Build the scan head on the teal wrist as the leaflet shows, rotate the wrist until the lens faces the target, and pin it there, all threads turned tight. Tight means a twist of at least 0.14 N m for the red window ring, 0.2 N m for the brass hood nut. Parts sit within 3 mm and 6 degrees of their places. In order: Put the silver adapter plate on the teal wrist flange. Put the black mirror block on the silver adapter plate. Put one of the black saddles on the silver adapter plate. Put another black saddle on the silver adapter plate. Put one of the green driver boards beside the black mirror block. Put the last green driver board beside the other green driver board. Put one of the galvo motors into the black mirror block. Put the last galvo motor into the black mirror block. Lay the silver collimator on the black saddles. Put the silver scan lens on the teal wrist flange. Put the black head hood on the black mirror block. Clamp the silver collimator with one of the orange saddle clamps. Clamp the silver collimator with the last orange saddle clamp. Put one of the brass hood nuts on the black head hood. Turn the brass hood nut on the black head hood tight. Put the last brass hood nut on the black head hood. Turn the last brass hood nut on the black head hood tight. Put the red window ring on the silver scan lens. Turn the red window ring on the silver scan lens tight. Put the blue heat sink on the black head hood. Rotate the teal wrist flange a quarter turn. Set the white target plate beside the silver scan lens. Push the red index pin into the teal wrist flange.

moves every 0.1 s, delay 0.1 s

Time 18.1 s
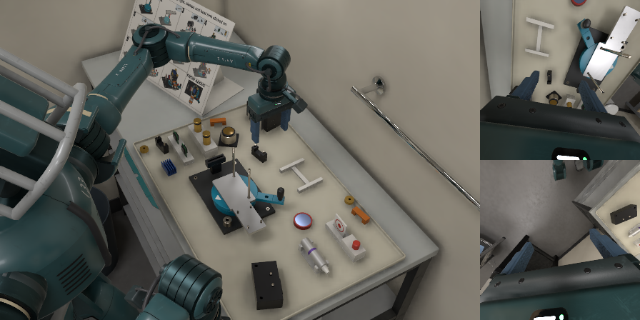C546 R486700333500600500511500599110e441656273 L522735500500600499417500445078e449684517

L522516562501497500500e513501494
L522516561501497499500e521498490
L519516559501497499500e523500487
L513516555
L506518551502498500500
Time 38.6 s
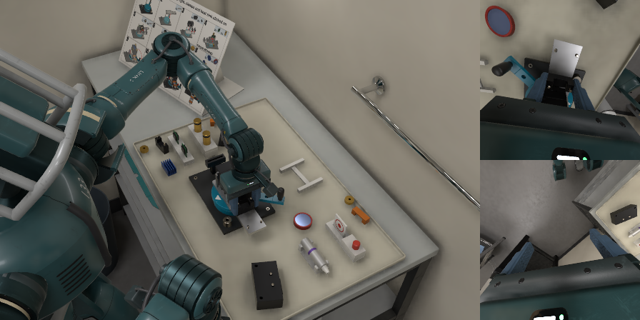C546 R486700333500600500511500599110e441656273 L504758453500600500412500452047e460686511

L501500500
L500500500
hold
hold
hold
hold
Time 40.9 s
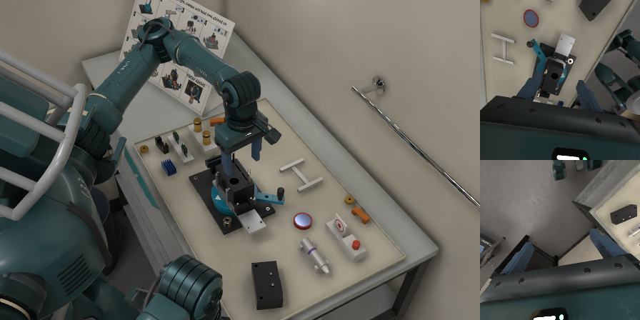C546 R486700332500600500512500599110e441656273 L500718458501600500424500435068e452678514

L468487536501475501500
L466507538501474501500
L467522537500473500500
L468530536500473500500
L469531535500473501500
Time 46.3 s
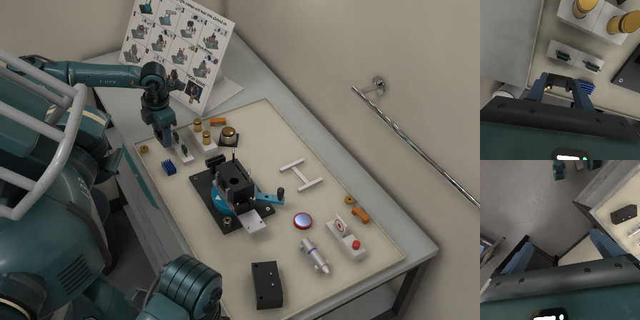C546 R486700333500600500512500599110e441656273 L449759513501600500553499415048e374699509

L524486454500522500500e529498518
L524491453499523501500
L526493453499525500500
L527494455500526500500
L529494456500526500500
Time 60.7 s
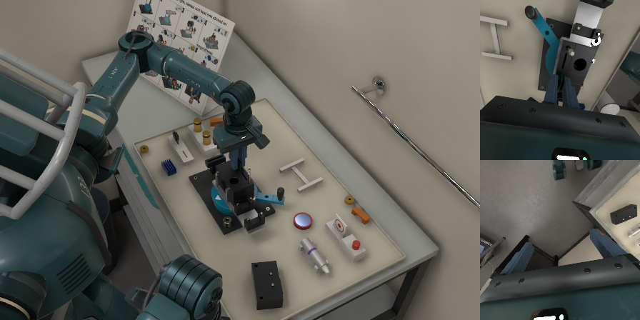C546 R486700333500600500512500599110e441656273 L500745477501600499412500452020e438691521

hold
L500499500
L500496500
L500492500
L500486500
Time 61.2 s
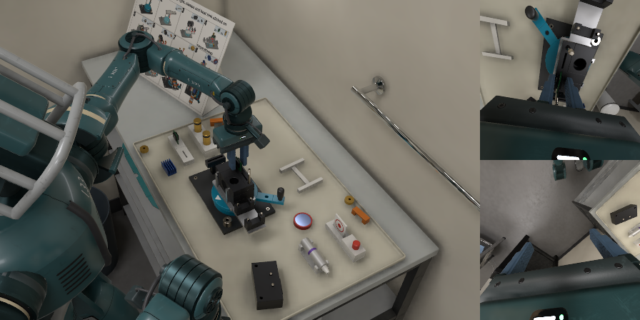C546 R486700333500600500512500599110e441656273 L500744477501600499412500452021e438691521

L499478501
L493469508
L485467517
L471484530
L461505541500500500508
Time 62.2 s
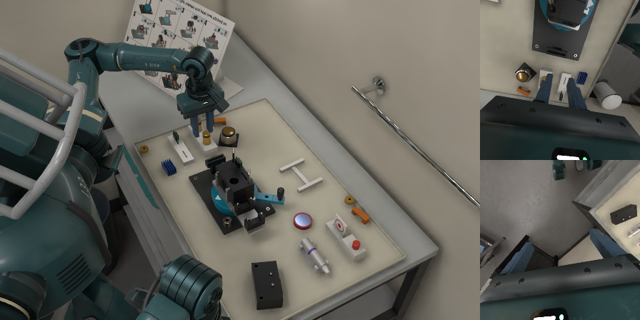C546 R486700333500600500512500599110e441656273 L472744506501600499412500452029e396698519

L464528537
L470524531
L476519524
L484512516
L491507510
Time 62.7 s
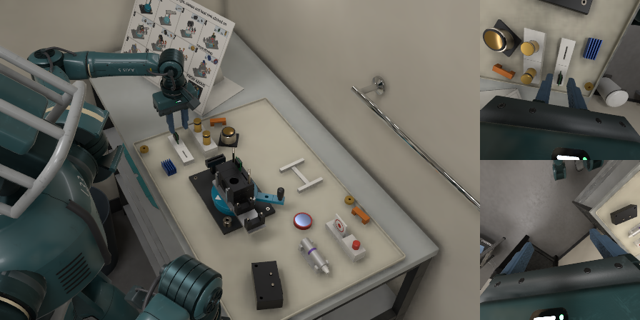C546 R486700333499600500512500599110e441656273 L456757523500600499412500452029e381699513

hold
hold
hold
L500500500
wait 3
L500504500e500503500
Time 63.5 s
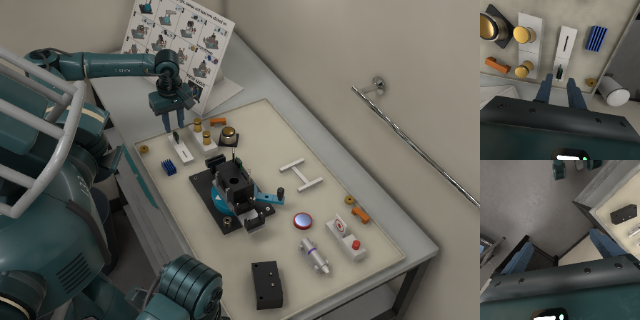C546 R486700333500600500512500599110e441655273 L455758524500600499412500452029e380699512

L500508500e501505500
L501513501
L501517501
L500517500
L499514500
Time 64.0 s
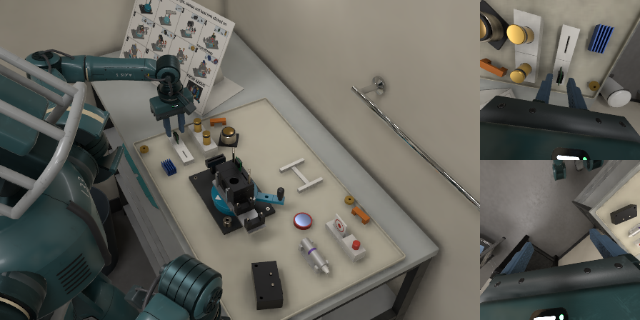C546 R486700333500600500511500599110e441656273 L455765525500600499412500452029e381700513

L499509500
L500505500
hold
L500501500
L500500500501500499471
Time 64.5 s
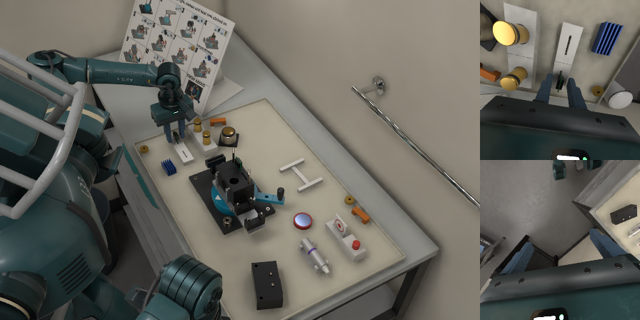C546 R486700333500600500511500599110e441656273 L455768525500600499412500452029e381700513

L500500500
L500500500500500500500
hold
hold
hold
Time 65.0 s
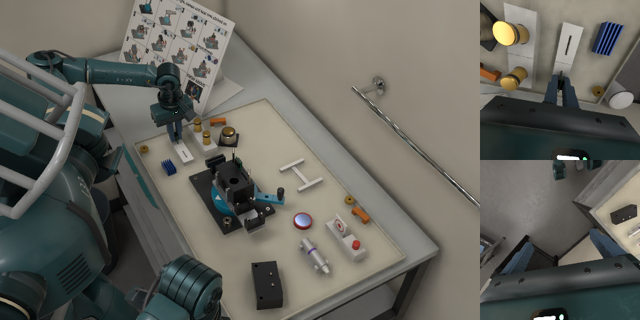C546 R486700333500600500512500599110e441656273 L455768525501600500412501452010e381700513

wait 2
L500499500
L500496500e499503499
L500490500e499502499
L502482497e500499500
L510472485e504497503
L519465471e515496508
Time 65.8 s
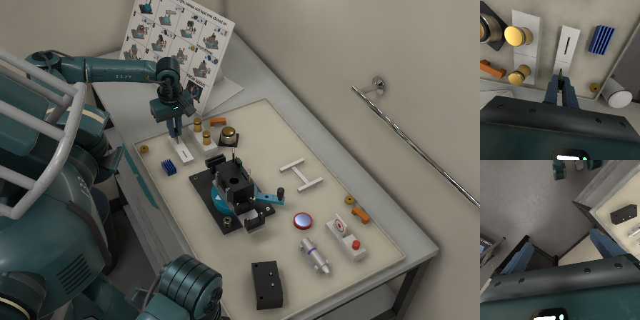C546 R486700333500600500512500599110e441656273 L456760522501600500412501452010e381700513

L526465459e524498512
L530468453e534496516
L532469451e543495517
L532471449e551495516
L532472450499500500500e556492513
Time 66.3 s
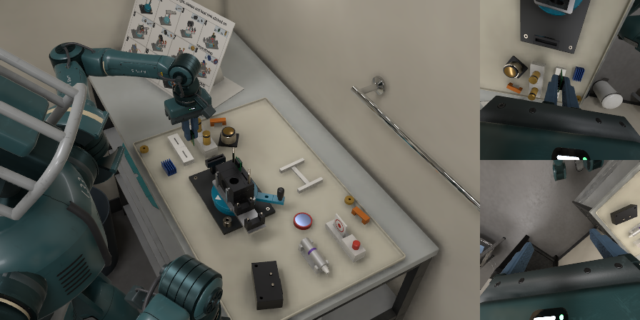C546 R486700333500600500512500599110e441656273 L471743500501600500412501452010e395698519

L531474451
L533475452
L535478454
L539490461
L542503470
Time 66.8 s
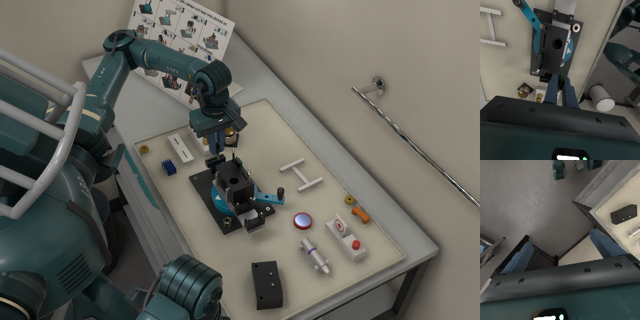C546 R486700332500600500512500599110e441656273 L491730472500600500412500452010e436690521

L536516485
L526522500
L515519506
L507513506
L503507504
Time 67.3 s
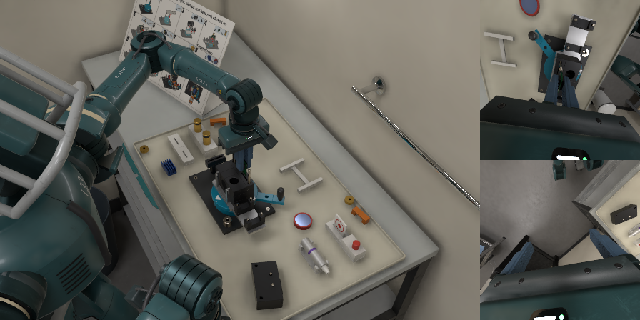C546 R486700333500600500511500599110e441656273 L504738469501600499412500452010e447689518

hold
hold
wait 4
L500501500
L500503499
L500504499
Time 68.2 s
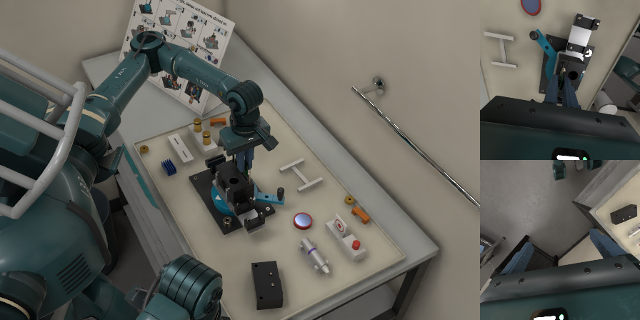C546 R486700333500600500512500599110e441656273 L504740470501600499412500452010e446690518

L500505500
L500505500
L500505500
L500505500
L500505500
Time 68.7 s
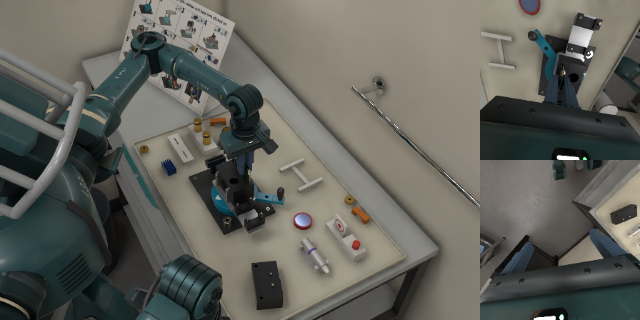C546 R486700333500600500512500599110e441656273 L504742469501600499412501452010e446690518

L500506500
L500500500
hold
hold
hold
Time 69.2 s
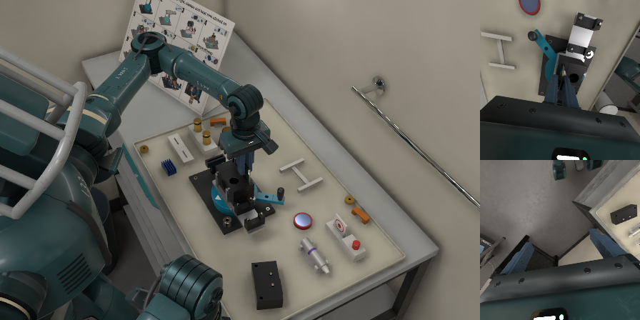C546 R486700333500600500512500599110e441656273 L504742469501600499412501452010e446690518

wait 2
L500501499
L501502498
L501502499
L501503500
L501503501
L500502502
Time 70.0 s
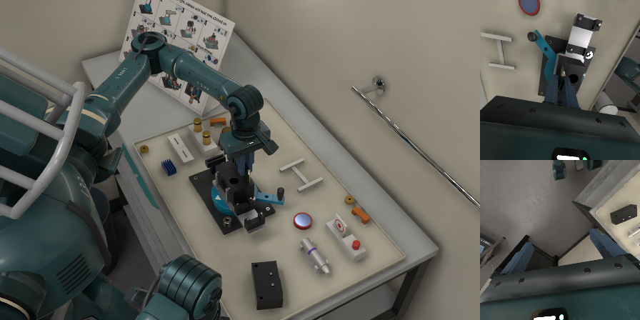C546 R486700333500600500511500599110e441656273 L504742469501600499412500452010e447690518

hold
L499502502
L498502501
L498502500
L499502499
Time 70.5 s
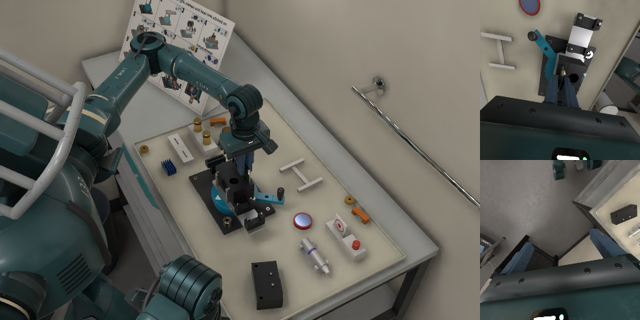C546 R486700333500600500512500599110e441656273 L504742469502600499412501452010e446690518

L500502498500500501500
L501502498
hold
hold
L501502500
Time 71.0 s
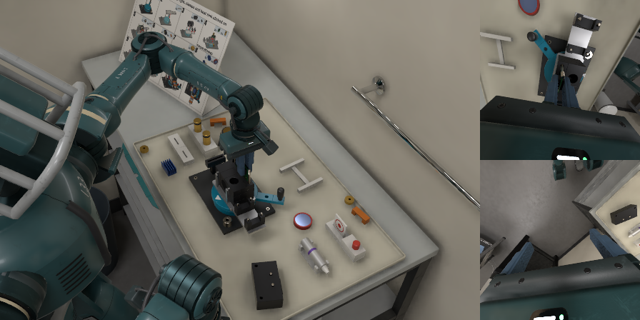C546 R486700333500600500512500599110e441656273 L504742469501600499412500452010e447690518

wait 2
L501502502
L501502503
L500502504
L499502503
hold
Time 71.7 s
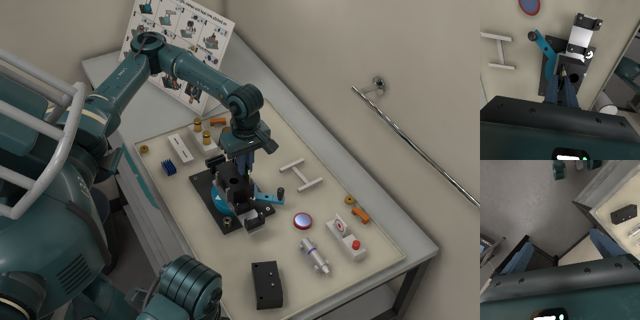C546 R486700332500600500512500599110e441656273 L504742470501600499412500452010e446690518

L499502501
L499501499
L498500499
L499500498
hold
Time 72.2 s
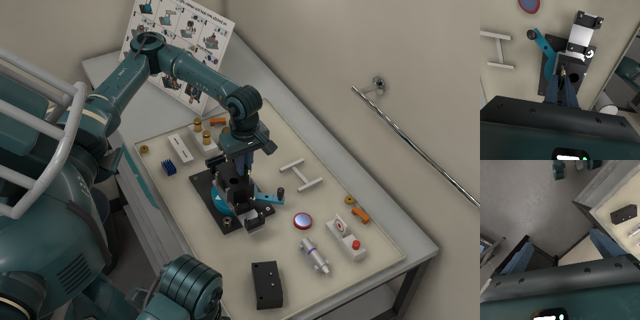C546 R486700333500600500512500599110e441656273 L504743470501600499412501452010e446690518

L500500497
L500499497
L501499497
L502499497
hold
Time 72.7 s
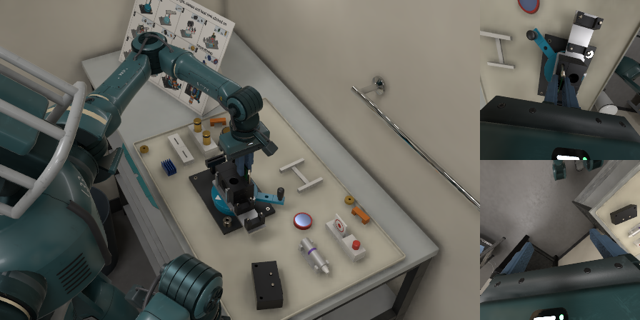C546 R486700333500600500511500599110e441656273 L504743469500600500412500452010e447690518

L503500497
L503500498
L503500499
hold
L503499500
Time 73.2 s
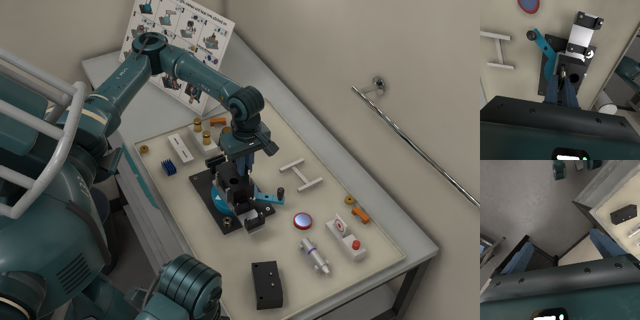C546 R486700333500600500512500599110e441656273 L504743469500600500412500452010e447690518

L502499501
hold
hold
L501500501
L501502500
L501504500
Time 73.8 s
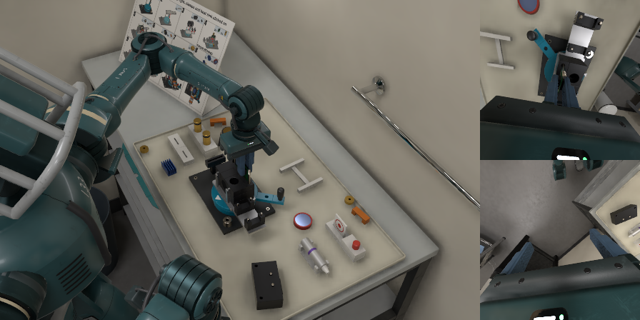C546 R486700332500600500512500599110e441656273 L504743470500600499412500452010e446690518

L501505500
L501505500
L501504500
L501504500
L501505500
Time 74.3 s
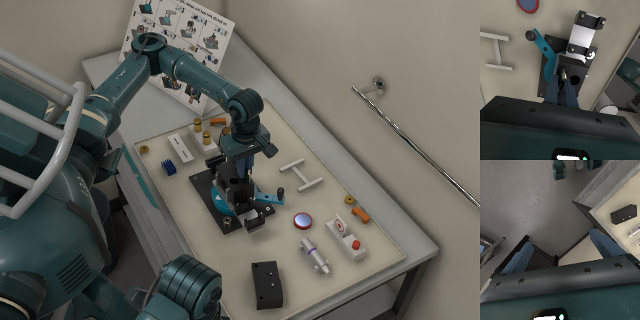C546 R486700333500600500512500599110e441656273 L504745469500600499412500452010e446691518

L501505500
hold
L501501500
hold
hold
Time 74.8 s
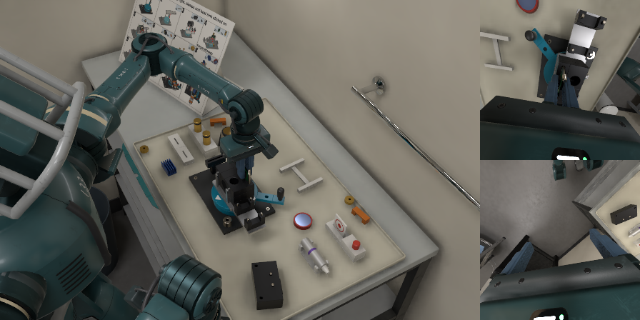C546 R486700333500600500512500599110e441656273 L504745469500600499412500452010e447691518

hold
hold
hold
L500500500500500500500
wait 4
L500500500500500500511
hold
hold
hold
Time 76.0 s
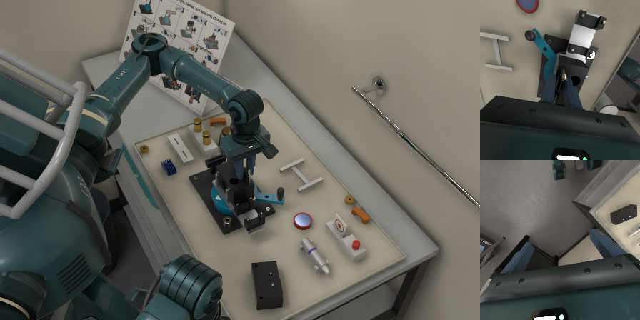C546 R486700333500600500512500599110e441656273 L504745469500600499412500452021e446691518

L500499500
L501496500
L501490500
L500483500
L498474504500497500500
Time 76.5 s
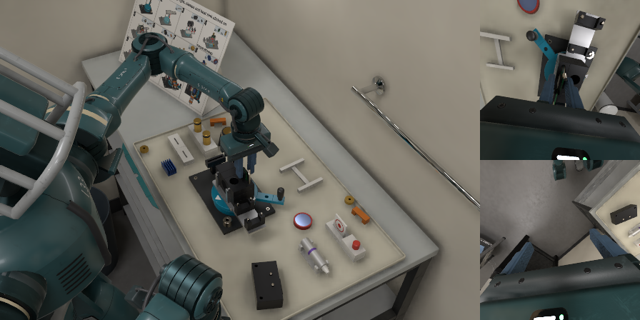C546 R486700333500600500512500599110e441656273 L504742470500600499412500452021e447690518

L494464511500491500500
L488466522500483500500
L482481534500474500500
L478497541500467500515
L478508541500464501500
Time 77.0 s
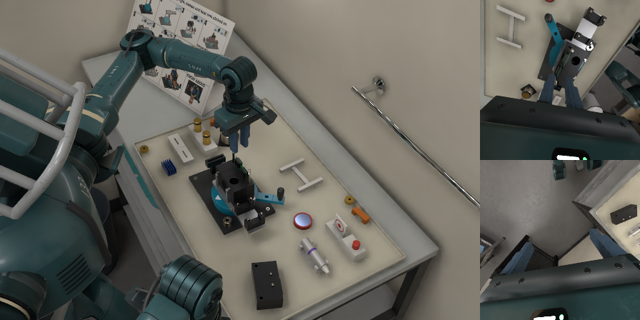C546 R486700333500600500512500599110e441656273 L498728481501600499432500427021e433690522

L479514538500464501500
L480516537500464501500
L480517537500464500500e465507500
L480518536501464500500e467507498
L480520535501465501500e470506497
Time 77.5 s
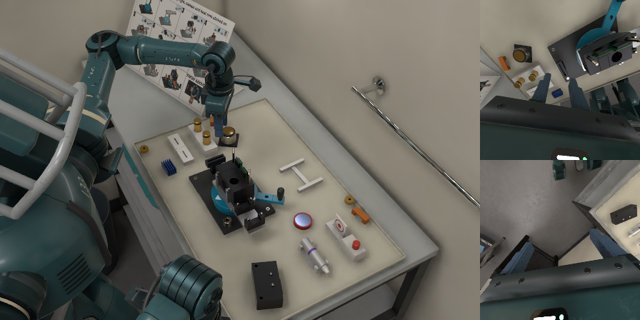C546 R486700333500600500512500599110e441656273 L487737502501600499494499400036e413694523

L481522535500467500500
L483524531500472500500
L487524524500479501500
L492521516501486500500
L496517508501494500500
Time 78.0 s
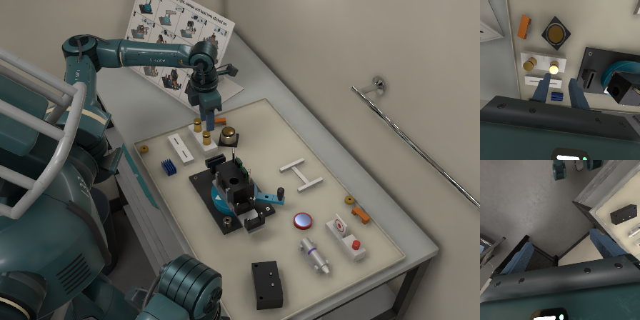C546 R486700333500600500512500599110e441656273 L478749518500600499545498411036e402694521

L498510503
L500504501
L500501500
hold
hold
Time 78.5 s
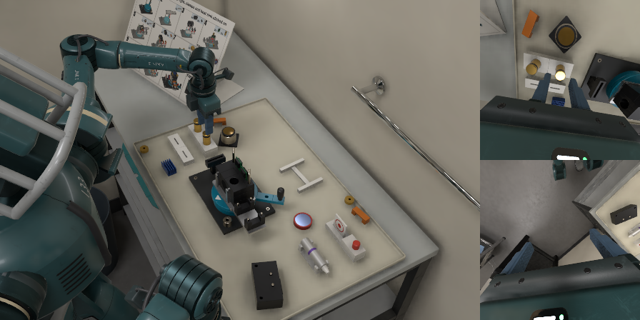C546 R486700333500600500512500599110e441656273 L477753520501600499548499412036e402694521

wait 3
L500504500
L500508499
L500513499500500499500e501502500
Re500503500 L501516500e500504500
L500516500
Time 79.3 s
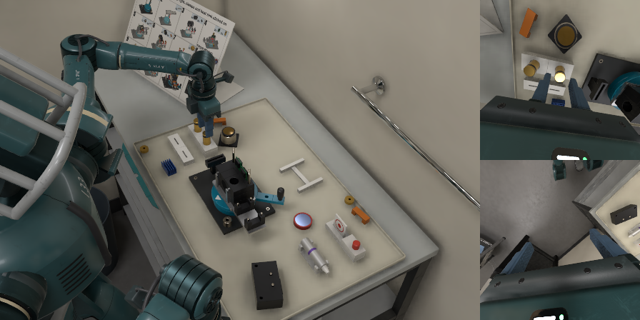C546 R486700333500600500512500599110e441657273 L477757519501600499547499412036e402695521

L500513500
L500510500
L500506500
hold
hold
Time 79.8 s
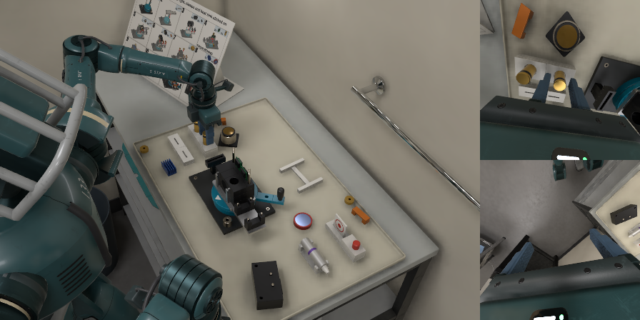C546 R486700333500600500512500599110e441657273 L477763519501600499547499412036e403695521

L500500500500500500464
hold
hold
hold
hold
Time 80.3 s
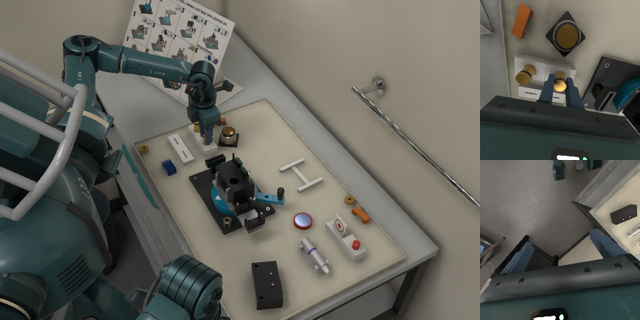C546 R486700333500600500512500599110e441657273 L477763519501600499547499412021e403695521

hold
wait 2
L500495500
L500489500
L500481500
L500473499
